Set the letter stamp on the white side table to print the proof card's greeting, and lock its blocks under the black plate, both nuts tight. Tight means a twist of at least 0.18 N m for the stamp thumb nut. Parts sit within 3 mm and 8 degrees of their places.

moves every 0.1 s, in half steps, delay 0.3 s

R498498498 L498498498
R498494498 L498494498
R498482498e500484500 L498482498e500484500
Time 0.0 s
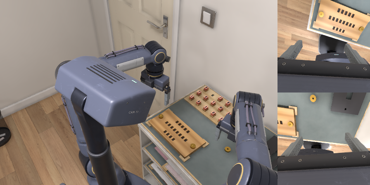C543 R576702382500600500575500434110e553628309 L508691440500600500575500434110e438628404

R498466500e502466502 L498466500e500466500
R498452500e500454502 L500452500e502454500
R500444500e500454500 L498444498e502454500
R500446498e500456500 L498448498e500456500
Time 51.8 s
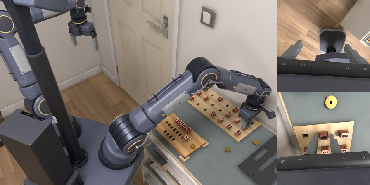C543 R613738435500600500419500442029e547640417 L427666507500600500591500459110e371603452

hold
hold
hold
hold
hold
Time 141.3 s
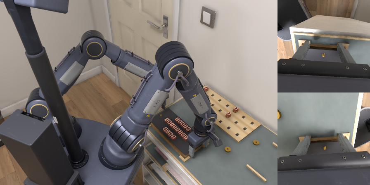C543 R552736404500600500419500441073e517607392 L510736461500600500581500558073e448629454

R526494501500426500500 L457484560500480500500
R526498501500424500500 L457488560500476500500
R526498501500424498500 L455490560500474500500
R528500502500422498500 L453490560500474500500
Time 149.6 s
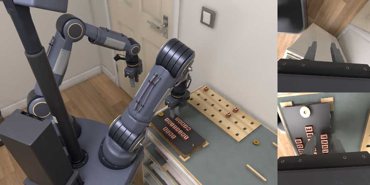C543 R535728448499600501581500559040e521610398 L483722500500600500544500590036e427618468

R605502459
R604502461
R603502458
R603500458
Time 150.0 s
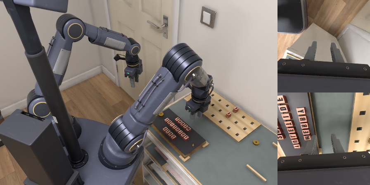C543 R557728440500600500581500559037e526612395 L483722499500600500544500590036e427618468

R603500458
R602500460
R603502458
R600502460
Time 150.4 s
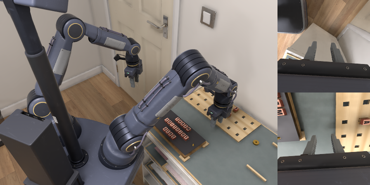C543 R579729431500600500581500559037e534618395 L483722500500600500544500590036e427618468

R600502460
R602506460
R594516463
R560532476
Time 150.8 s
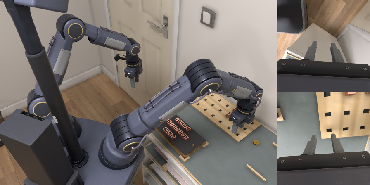C543 R601730423500600500581500559037e543627394 L483722499500600500544500590036e427618468

R529542488
R504530499
hold
hold
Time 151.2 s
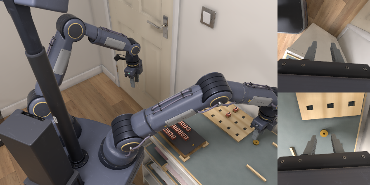C543 R620734416499600500581500559037e552640394 L483722499500600500544500590036e427618468

hold
hold
hold
hold
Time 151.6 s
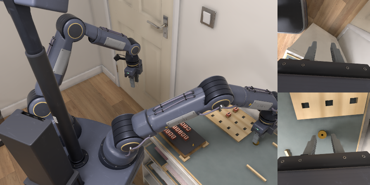C543 R621738416500600500581500559037e554643395 L483722499500600500544500590036e427618468

R498496500
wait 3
R495510497
R491522494
R491528494
R495524497500500500462
R496514499
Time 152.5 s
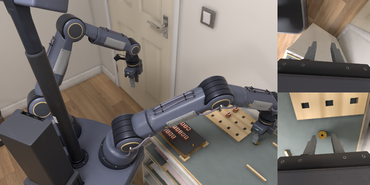C543 R620739416500600500581500559037e554643395 L483722500500600500544500590036e427618468

R498504500
hold
hold
hold
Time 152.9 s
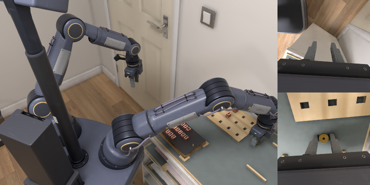C543 R620744416500600500581500559025e555645395 L483722500500600500544500590036e427618468

R498492500
R498466500
R492436500
R464426498500488500500
R434436494500476500500 L499498496
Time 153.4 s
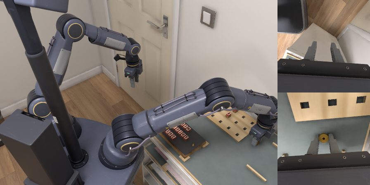C543 R620743415500600500581500559024e555645395 L483722499500600500544500590036e427618468

R406460492500462500500 L513500476
R391484491500456500500 L530504453
R384498490500450502500 L547506432
R384498490500450502500 L556508420
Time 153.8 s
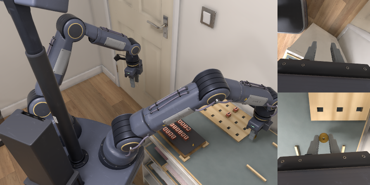C543 R613731415500600500576499565024e548633392 L483722499500600500544500590036e427618468

R381496491500450500500 L562508411
R385496492500452500500 L559508412
R385498492500452502500 L559508412
R385498492500452502500 L559510412
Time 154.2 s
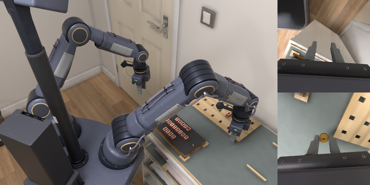C543 R588729413500600500546500589024e536620386 L494724485500600500544500590036e433619462

R383498492500454500500 L559510412
R389500493500460500500 L554510419
R409510493500476502500 L542520437
R440516495500492502500 L527526461
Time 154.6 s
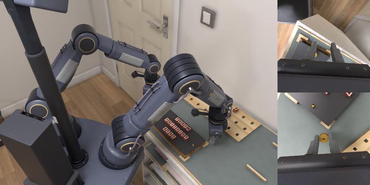C543 R564729411500600500513500599024e524611382 L507726467500600500544500590036e442622452

R468514497 L512520482500500500500
hold
hold
L496498499
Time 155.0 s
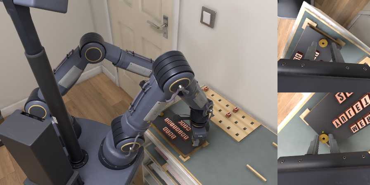C543 R548731410500600500498500600024e517607380 L515730456500600500544500590036e450627445

hold
hold
L498498500
R498500500
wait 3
